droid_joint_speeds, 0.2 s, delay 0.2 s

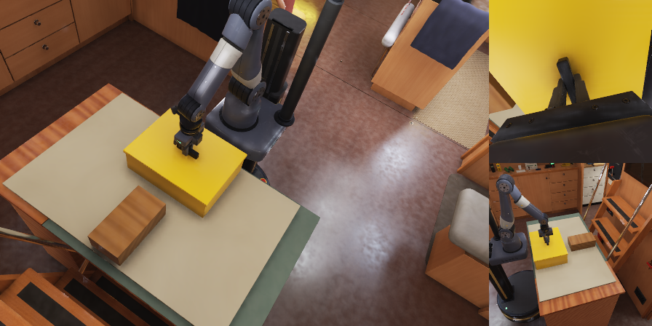R joints 10 20 120 0 40 80, 345 -49 142, 0 0 -100, -100 -1 0, 18. Torso joints 553. Base. Camera 985 354 1191, -56 -16 -81, -52 83 19

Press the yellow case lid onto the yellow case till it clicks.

[0.00, -0.14, -0.03, 0.00, 0.16, 0.00, 0.37, -0.001, 0.000, 0.000, 0.00]
